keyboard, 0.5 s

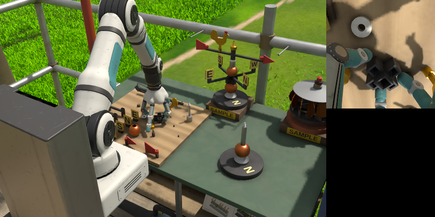R -64 866 1281, 4 100 2, 100 -4 -2, 51, tips 0 -33 147, 113 -37 129, 20 28 146, -19 27 147, -113 -37 129. Base. Camera 901, -3 54 84, 100 5 0

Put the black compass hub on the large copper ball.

> x17 thumb 0 7 -2 index -3 1 3 middle -4 -6 -2 ring 3 -5 -2 little 1 1 1
